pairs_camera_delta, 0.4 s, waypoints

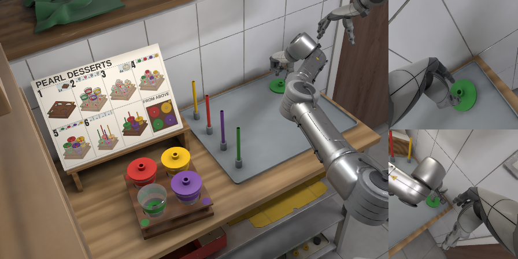R 524 -335 1572, 8 73 68, -80 -36 48, 104, tips 9 -10 133, 25 112 135, 6 113 135, -11 113 131. L 359 -219 1742, 7 73 68, 55 54 -64, 22, tips 14 -24 134, 17 -78 135, 7 -47 81, -11 -43 71. Base. Camera 1112, -8 -73 -68

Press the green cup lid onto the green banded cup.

R: position x=+0 y=+0 z=+0 rotation rx=+0.1 ry=+0.0 rz=-0.1 ring ring_x=+0 ring_y=+0 ring_z=+0 | L: position x=-1 y=+3 z=+2 grip=+1 thumb thumb_x=+0 thumb_y=+0 thumb_z=+0 index index_x=+0 index_y=+0 index_z=+0 middle middle_x=+0 middle_y=+0 middle_z=+0 ring ring_x=+0 ring_y=+0 ring_z=+0 | base forward=+0 left=+0 turn_left=+0.0
